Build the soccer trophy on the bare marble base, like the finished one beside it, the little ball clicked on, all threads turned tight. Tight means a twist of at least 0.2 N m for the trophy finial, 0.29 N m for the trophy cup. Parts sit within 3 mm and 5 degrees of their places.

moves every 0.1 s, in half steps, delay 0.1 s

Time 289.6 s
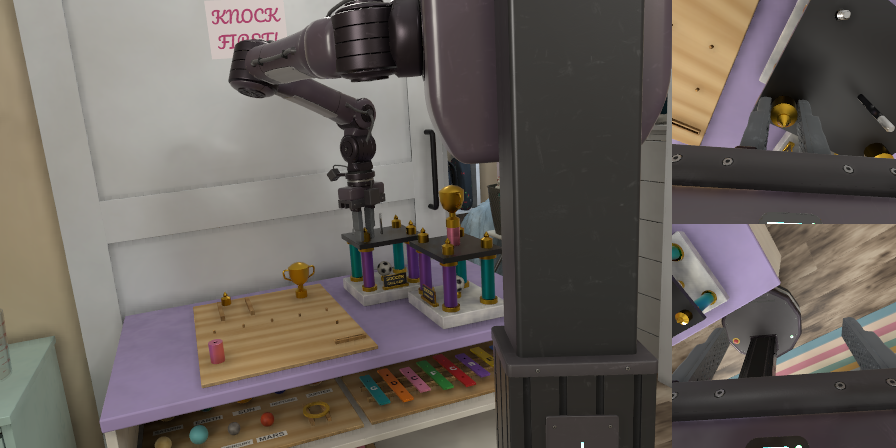C512 R623532526500600500599500487110e681448482 L510574560500600500588500548024e463474511

L499496496500608500500
L499496496500608500500
L499496496500608500500
L499496496500608500500
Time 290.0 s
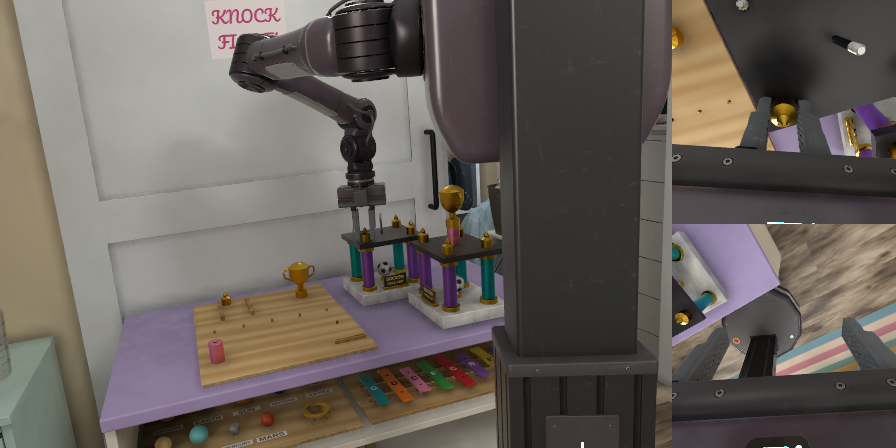C512 R623532526500600500599500487110e681448482 L510574560500600500594500467024e464471512

L499496496500608500500e513480509
L499496496500608500500
L499496496500608500500
L497496497500608500510
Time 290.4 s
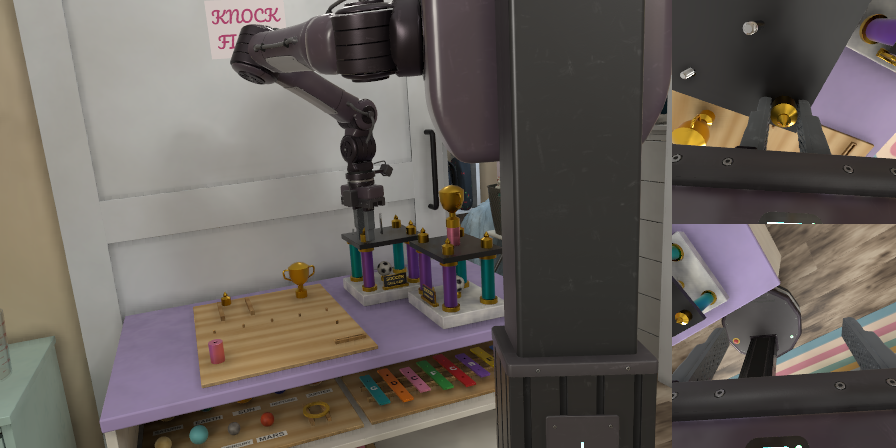C512 R623532526500600500599500487110e681447482 L510574560500600500539500408024e465467513

L498496499500608500509e508502506
L498496499501600502500
L498496499500562500500
L498496499500522500500
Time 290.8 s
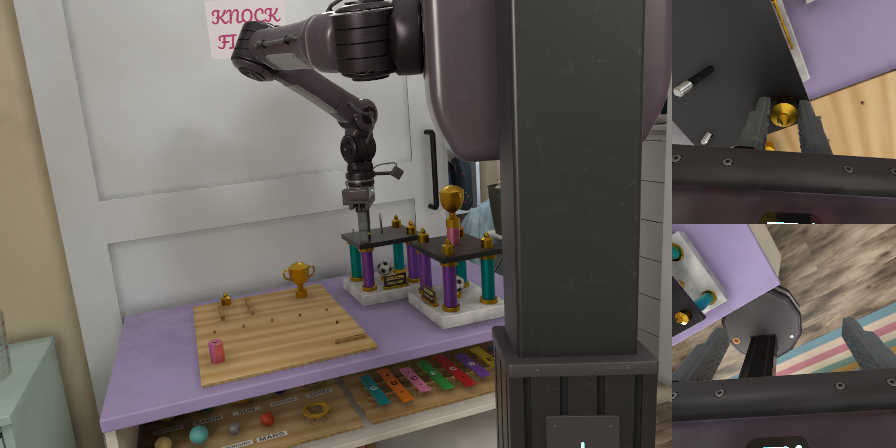C512 R623532525500600500599500487110e681447483 L510574560500600500473500404033e466466513

hold
hold
hold
hold
L501498498500454500500
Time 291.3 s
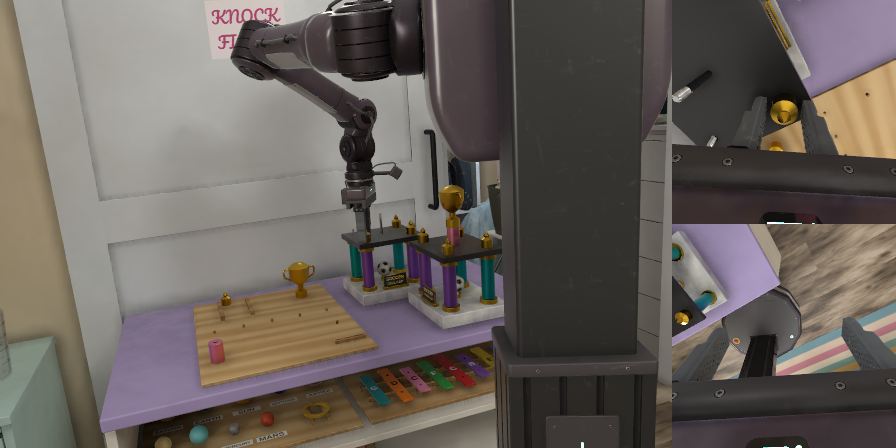C512 R623532526500600500599500487110e681447483 L510574560500600500471500404033e466466513

L501498498500408500500
L499498496500392500500
L499498496500392500500
L499498498500392500500
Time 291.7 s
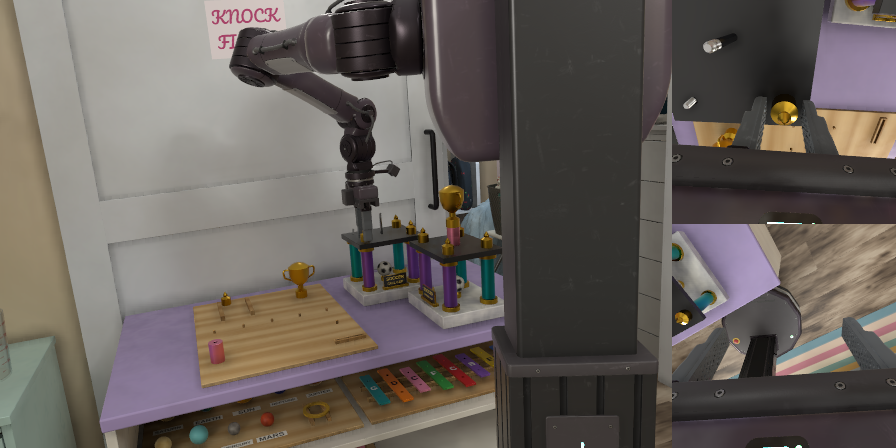C512 R623532526500600500599500487110e681447483 L510574560500600500545500411033e464470512

L501498498500392500500
L501500498500394500500
L499500498500394500500
L499498498500392500500e501512504
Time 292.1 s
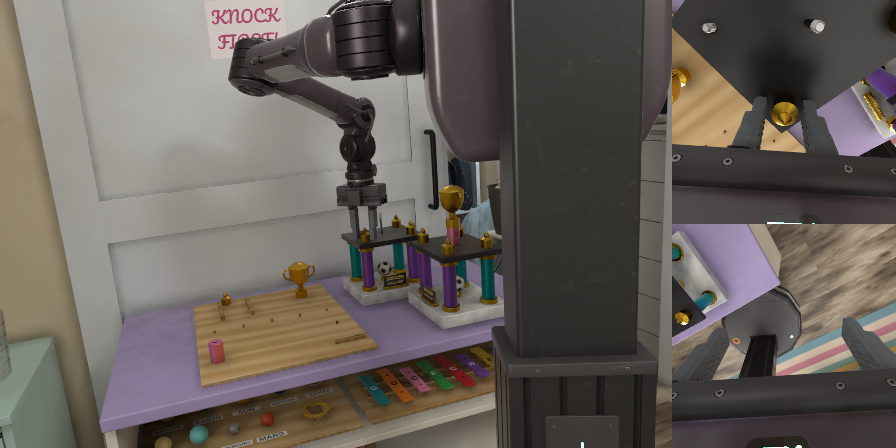C512 R623532526500600500599500487110e681447483 L510574560500600500596500473033e463475511

L499498498501392502500
L501498498501392502500
L501498498500392500500
L501498498500392500500e502510501
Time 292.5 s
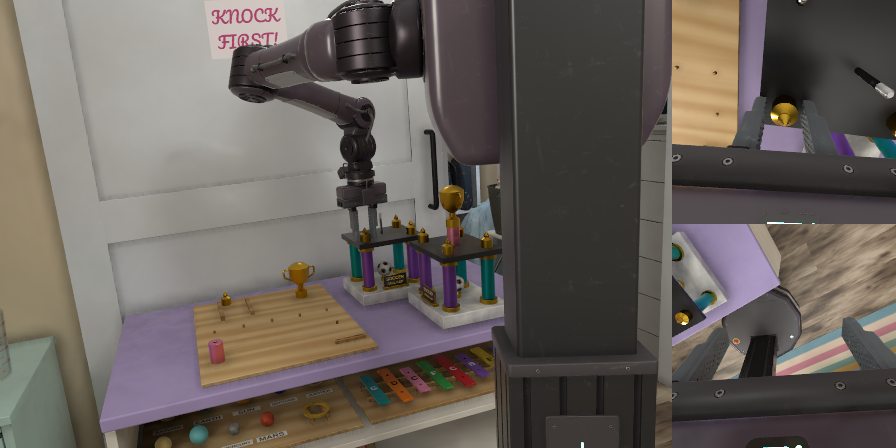C512 R623532526500600500599500487110e681448482 L510574560500600500585500553033e462478510

L501498498502392499500
L501498498502392499500
L499498496500392500500
L499498498500394500500
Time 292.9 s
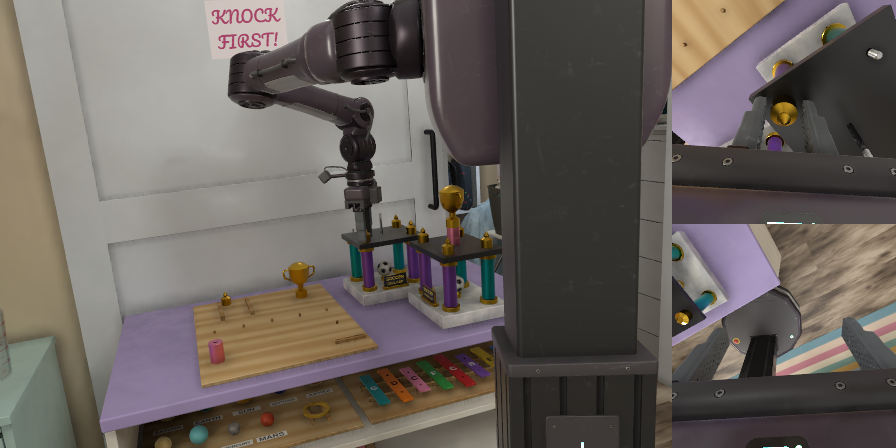C512 R623532526500600500599500487110e681448482 L510574560500600500518500598033e462480509

L499500498500394500500e505508503
L501500498500392500500
L503498497500392500500
L501498498500392500500e506496507
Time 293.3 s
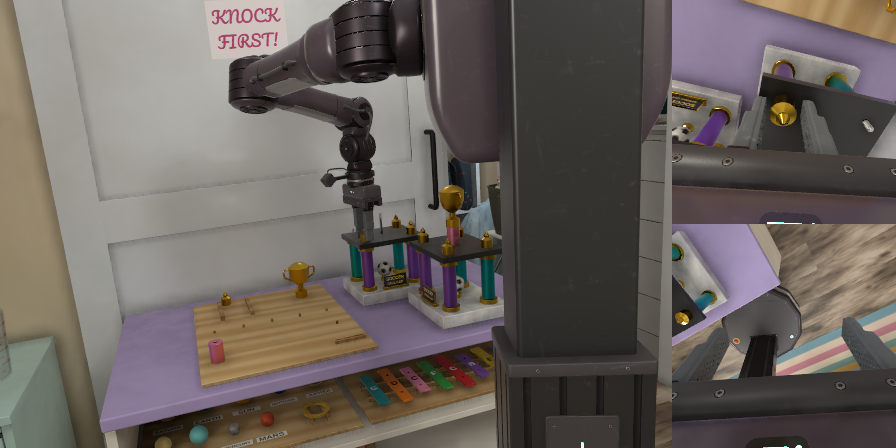C512 R623532526500600500599500487110e681448483 L510574560500600500440500580033e462483509

L499498498500392500480
L499498498500392500500
L499498496500400500500e506494507
L499498498500438500500
